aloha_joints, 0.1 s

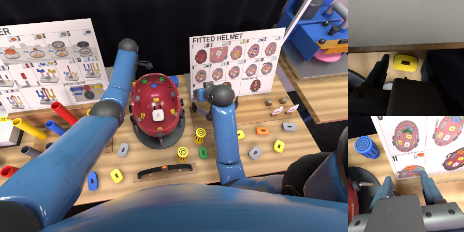R joints -2 -1 127 0 -87 0, 532 -199 107, 64 2 -77, 4 -100 0, 57. L joints -12 49 45 -10 -94 89, 692 130 33, 3 17 -98, 98 -21 0, 66. Torso joints 597. Base. Head -8 61. Camera 95 -9 725, 48 -7 -88, -14 -99 0
[-0.203, 0.851, 0.782, -0.175, -1.633, 1.547, 0.70, -0.038, -0.015, 2.225, -0.004, -1.511, 0.000, 0.60, 0.597, 0.000, 0.000, 0.000, -0.140, 1.068]

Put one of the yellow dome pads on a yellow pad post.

[-0.203, 0.852, 0.755, -0.175, -1.605, 1.554, 0.70, -0.038, -0.015, 2.226, -0.004, -1.510, 0.000, 0.60, 0.597, 0.000, 0.000, 0.000, -0.139, 1.068]
